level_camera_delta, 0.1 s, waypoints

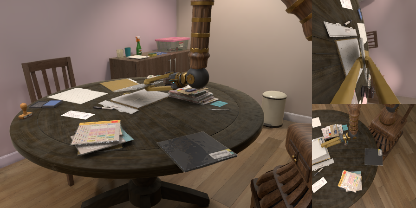R -45 320 1216, -66 26 70, -18 -96 19, 7. Camera 1131, -1 33 94, 100 3 0

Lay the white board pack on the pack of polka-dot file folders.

R501507499500500500493
